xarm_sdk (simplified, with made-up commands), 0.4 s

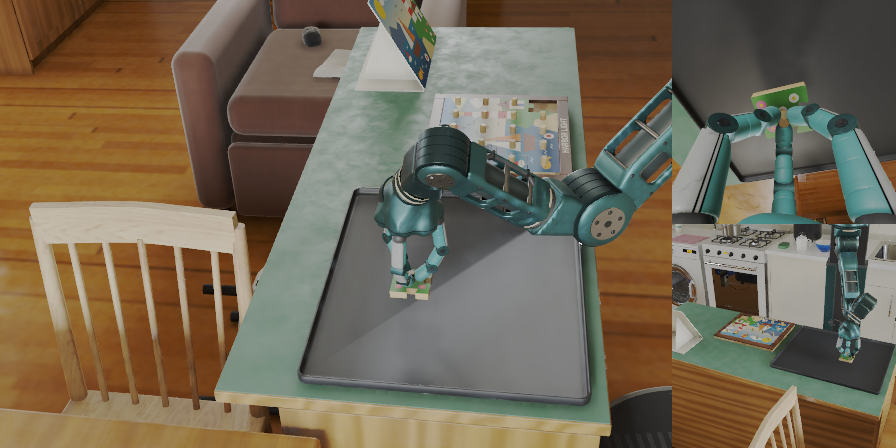R 571 78 72, 1 0 -100, -57 82 0, 7, tips 0 -12 151, 11 6 151, -10 6 151. Base. Camera 618 1096 879, 5 -82 -57, -100 0 -7
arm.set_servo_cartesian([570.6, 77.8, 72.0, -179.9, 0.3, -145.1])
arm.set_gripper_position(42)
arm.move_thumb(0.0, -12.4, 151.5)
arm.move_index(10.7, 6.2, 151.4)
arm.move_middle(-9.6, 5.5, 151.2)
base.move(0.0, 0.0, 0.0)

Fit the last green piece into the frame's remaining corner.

arm.set_servo_cartesian([581.3, -51.2, 75.3, -179.8, 1.2, -161.7])
arm.set_gripper_position(0)
arm.move_thumb(0.0, -5.8, 148.3)
arm.move_index(2.0, 0.9, 146.4)
arm.move_middle(-0.7, 0.2, 146.8)
